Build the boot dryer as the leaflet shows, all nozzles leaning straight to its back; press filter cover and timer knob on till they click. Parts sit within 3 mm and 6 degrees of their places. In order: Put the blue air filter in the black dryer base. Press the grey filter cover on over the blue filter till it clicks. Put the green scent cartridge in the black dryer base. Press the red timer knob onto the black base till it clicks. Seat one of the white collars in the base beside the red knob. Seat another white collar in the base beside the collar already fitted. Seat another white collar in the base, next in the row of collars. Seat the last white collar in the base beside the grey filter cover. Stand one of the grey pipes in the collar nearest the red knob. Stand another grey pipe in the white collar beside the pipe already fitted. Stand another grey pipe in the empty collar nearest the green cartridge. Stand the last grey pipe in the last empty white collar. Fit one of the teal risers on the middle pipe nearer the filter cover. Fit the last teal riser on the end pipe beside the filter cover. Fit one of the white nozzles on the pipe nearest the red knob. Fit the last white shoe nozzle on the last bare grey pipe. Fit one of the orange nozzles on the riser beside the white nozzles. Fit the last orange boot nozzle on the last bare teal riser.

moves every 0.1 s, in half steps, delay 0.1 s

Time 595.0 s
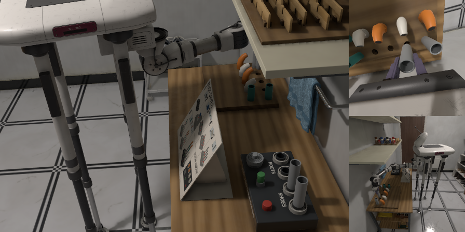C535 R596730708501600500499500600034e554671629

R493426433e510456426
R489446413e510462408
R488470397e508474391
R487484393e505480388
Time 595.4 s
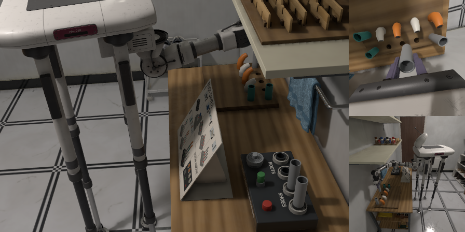C535 R594715691501600500499500600034e556661608

R486498388e499490387
R486502388e491496385
R487504386e485496392
R487504386e477496392
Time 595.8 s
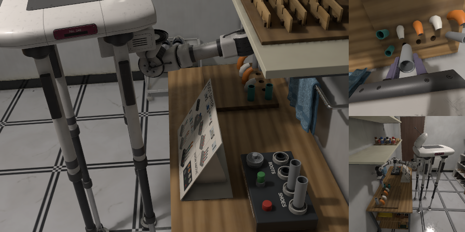C535 R591715670501600500499500600034e556660590

R487502386e472496397
R488502389e465498400
R488502389e460502403
R488504389e455500408
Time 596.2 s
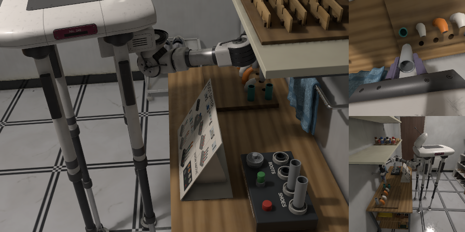C535 R588715644501600500499500600034e548659563

R488502389
R491502387
R491502387e442506419
R492502390e437500424
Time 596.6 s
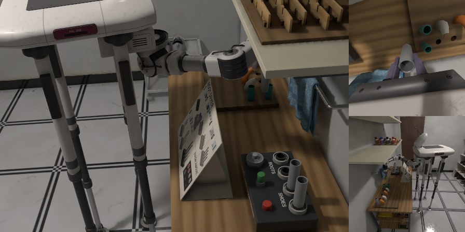C535 R586716620500600500499500600034e536660545

R492500390e436502430
R492500390e434506436
R492502388e435508442
R492502388e432508446
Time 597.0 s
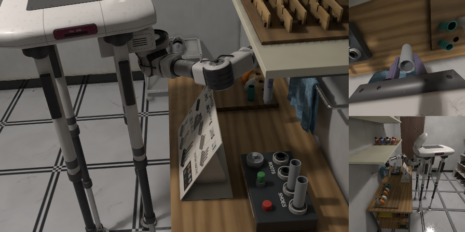C535 R585716600500600500499500600034e526660534

R492502388e435508453
R494502388e437508459
R496502388e438508464
R496502388e442508468
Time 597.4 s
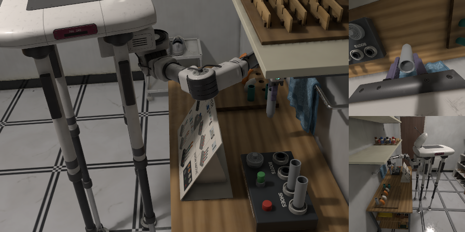C535 R583716576500600500499500600034e512662524

R496502388e446508474
R498502389e453506479
R498502389e459508483
R501502387e466506486
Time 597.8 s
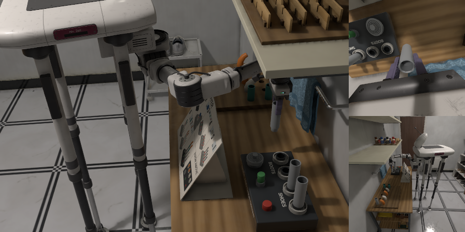C535 R583717553500600500499500600034e501664518

R501502387e470504489
R503502388e477508491
R504504390e483506494
R506510393
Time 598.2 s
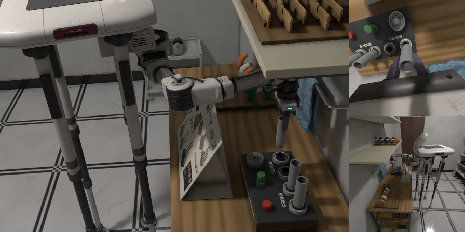C535 R583717529500600500499500600034e494666515

R506518409
R508524430
R505528458
R504528482
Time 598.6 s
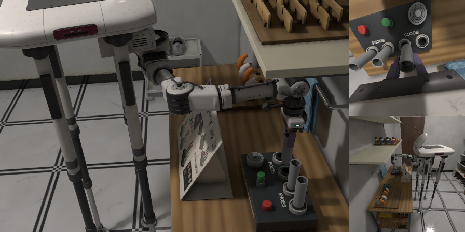C535 R584721512500600500499500600034e494669515

R501518496
hold
hold
hold
R502504500
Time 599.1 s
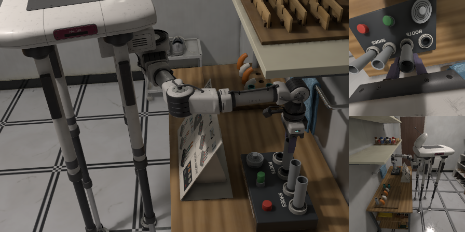C535 R584724511500600500499500600034e494671515

R502508500
R500514500e498502500
R500518500e498502500
R500522500e496506499
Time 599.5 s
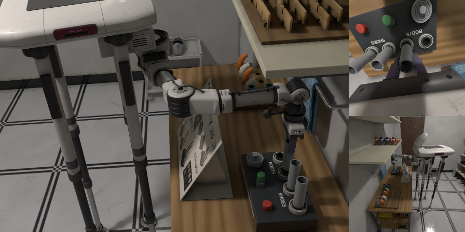C535 R584727511500600499499501600034e494672515

R500526500
R500526500
R500524500
R500514500
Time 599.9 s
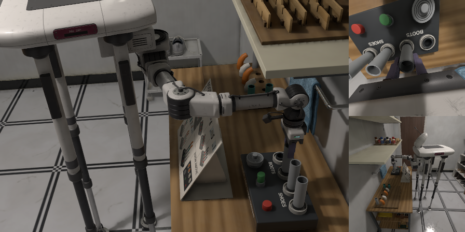C535 R584732511500600500499500600034e494675514

hold
hold
R500502500500500500513
R500498500
hold
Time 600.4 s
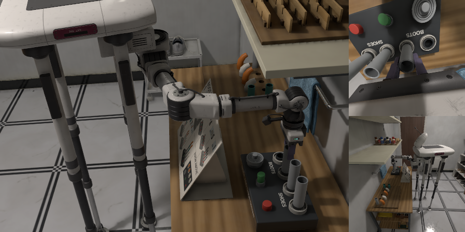C535 R584732511500600500499500600034e494675514

hold
hold
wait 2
R500478500
R500456500
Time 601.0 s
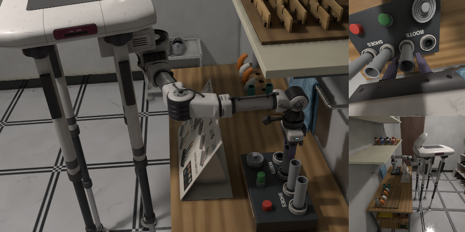C535 R584732511500600500499500600047e494675514

R500442502e503466503
R500442508
R499452531
R497468559
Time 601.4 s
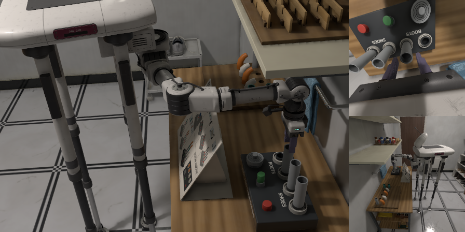C535 R584722511500600499499501600047e494669515

R497482585500498498500e496486501
R497492604500496498500e502488502
R497498614500496498500e509494504
R499502615502496498500e519498506
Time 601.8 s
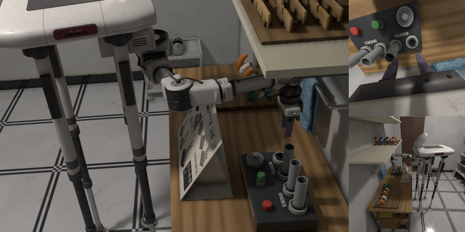C535 R584717531501600499498501600047e494666516

R499506613503496497500e523500507
R499506615501496496506e527502508
R499506615501496496500e538500515
R499504615503496497500e541498517
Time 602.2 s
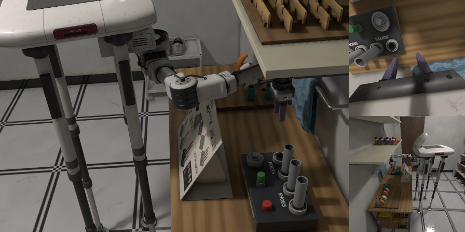C535 R584718551504600500495501600047e498666517

R501504613503494497500e547498521
R503504613501494496500e552498524
R501506613501494496500e557498529
R501506613501494496500e560498534
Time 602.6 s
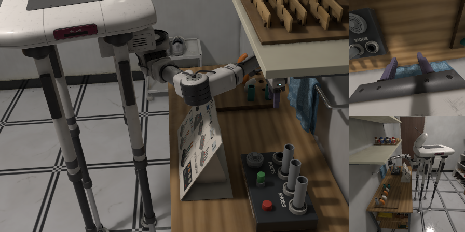C535 R584719575506600500492500600053e508665521

R503504613503494497500e561496538
R505504614503494497500e566496546
R505506614501494496500e567500550
R505506614501494496500e567498556
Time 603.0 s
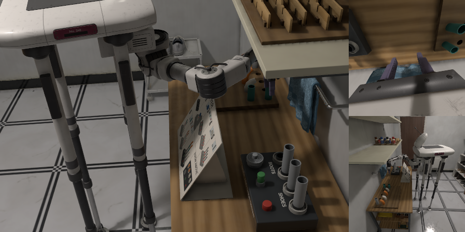C535 R585720599509600501487500599053e521664529

R506506612501494494500e564496562
R506504612501494494500e563494567
R508504612501494496500e563502574
R507504614503494497500e560500579
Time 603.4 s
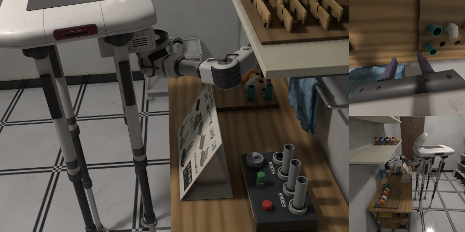C535 R586721623512599502483500599053e535663542

R507506614503494497500e554500580
R508504612501494494500e550498587
R509504613501494494500e547502593
R509504613501496494500e541502593
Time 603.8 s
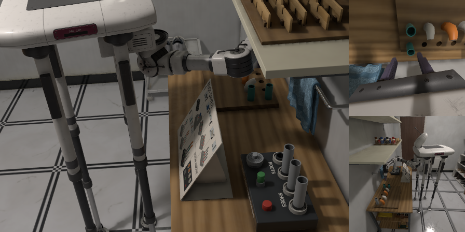C535 R587722647515599504479500598053e547663560

R511506613501496496500e535504598
R511504613501494496500e529506599
R511504613501494494500e524506604
R512506611501494494500e516506600
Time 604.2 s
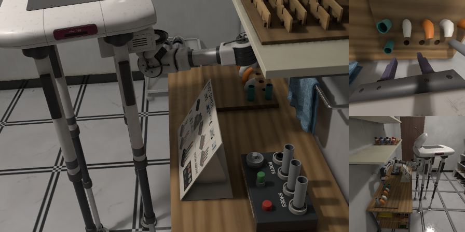C535 R590723671517598504475500597053e555664581

R512506611e511508607
R513506614503496497500e504510608
R513506614501496496500e497514612
R514506612501496496500e489512612
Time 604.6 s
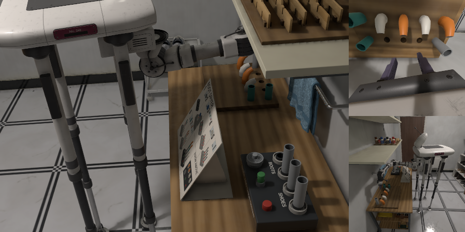C535 R592724694520598506472500596053e557666604

R516508612501496496500e480512616
R516510610503496495500
R515518598
R513526579500498498500
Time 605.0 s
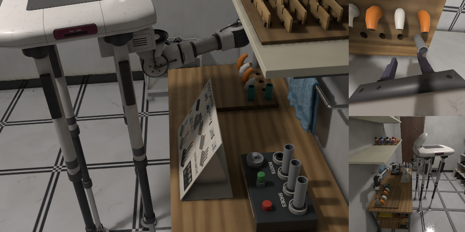C535 R595726718522597507470500595053e554669628

R509530549500498498500
R505528522
R505518505
hold
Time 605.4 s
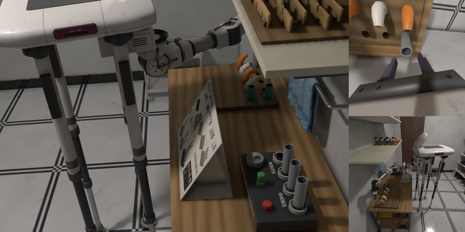C535 R597731730523597507469501595053e548673642

hold
hold
hold
hold
R500514500
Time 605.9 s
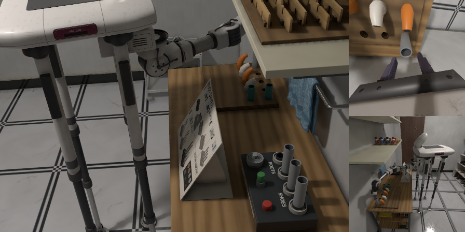C535 R597732730523597507469500595053e548674642

R500532500
R500550500e500518502
R500554500
R500544500
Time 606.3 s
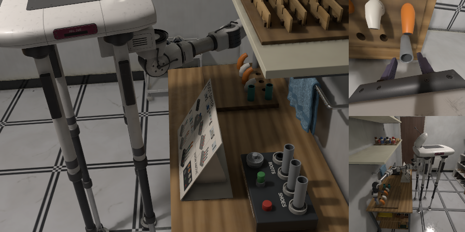C535 R597739730523597507469500595053e548677642

R500528500500500500471
R500514500
R498508500
hold
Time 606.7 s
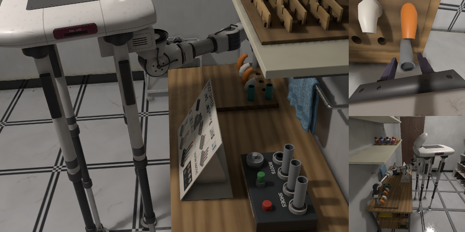C535 R597745730523597507469500595053e548680643

hold
hold
hold
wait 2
R500478500
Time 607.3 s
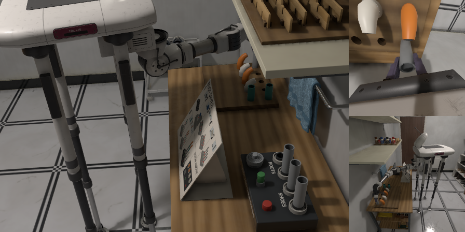C535 R597745730523597507469500595034e548680642

R500454500
R501426496
R500410492e503450488
R499402477e509444471
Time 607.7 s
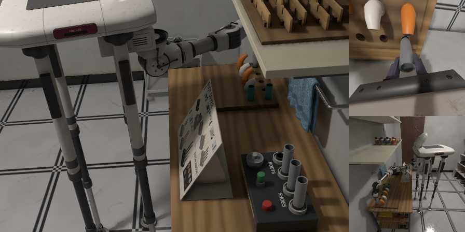C535 R597734729523597507469500595034e549673641

R498408456e517448453
R497426432500502500500e525458424
R497448413e527464406
R494472398500504502500e526474393
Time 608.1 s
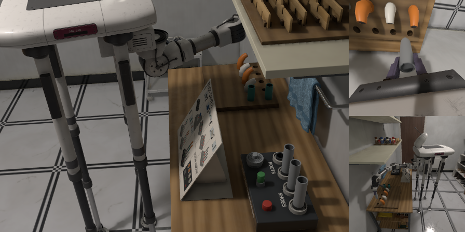C535 R596718721524597507469500595034e552666632

R494488390500504502500e521482388
R492498388500506502500e514490384
R492502388e506492384
R492504388500506502500e498492389
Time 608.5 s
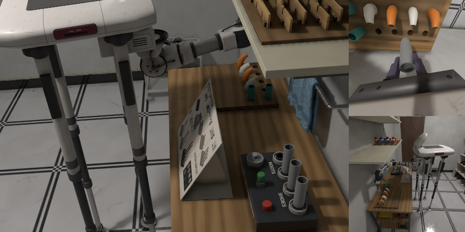C535 R595714699524597507472500596034e556661608

R493504386e492492392
R493502386498506502500
R495502386498506500500
R494504388500506500500
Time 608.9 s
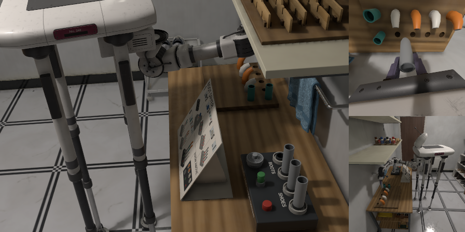C535 R593714673524597505476501597034e554660580

R492504388500506502500e466500396
R492502388500506502500e460496403
R494502388500506502500e456500406
R494502388500508500500e450500411
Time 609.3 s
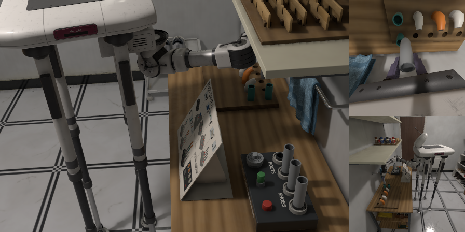C535 R592715652524597505479500598034e548660564

R494502388500508500500e446502414
R492502388500506500500e440502419
R492502388500506502500
R492502388500506502500
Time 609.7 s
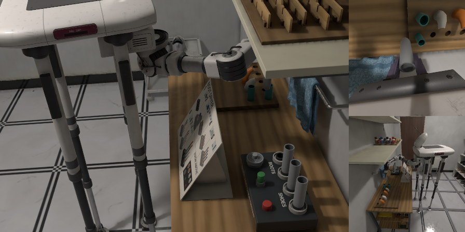C535 R591715626524597504485500599034e533661541

R494502388500506500500e431508433
R494502390498506500500e430504439
R494500388498506500500e428506445
R494502388500506500500e427514449
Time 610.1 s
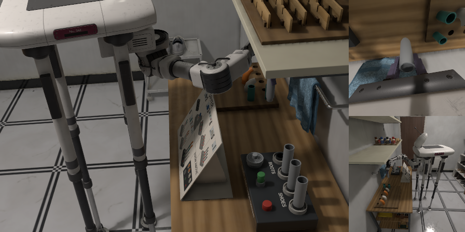C535 R589716605524597503488500599034e522662530

R492502388500506500500e426510455
R492502388500506502500e431510462
R494502388500506502500e434512467
R494502388500506500500e435512471
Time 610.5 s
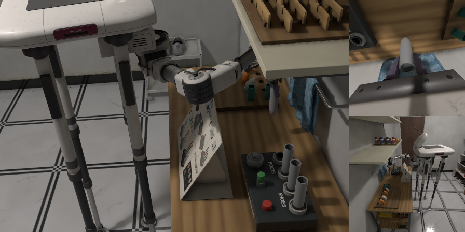C535 R588716581524597502492500600034e506665520

R494502388498506500500e438508476
R492502390498506500500e439512478
R494502390e448510484
R494506390500504500500e454510488
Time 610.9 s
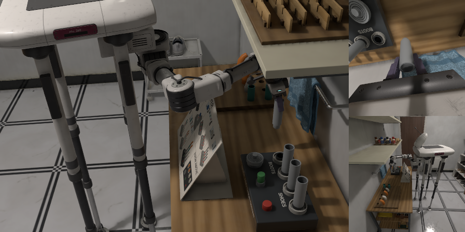C535 R586717558524597501496500600034e493667515

R494510392500504500500e458516488
R494516406e467520491
R496524427498502500500e477514495
R499530459
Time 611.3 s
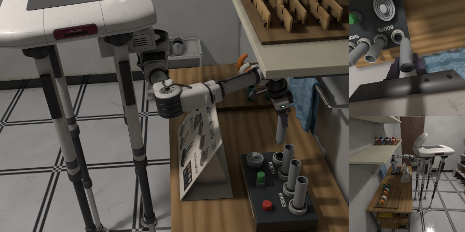C535 R585719536524597500499500600034e484671512

R500528482
R501516496
hold
R500500502
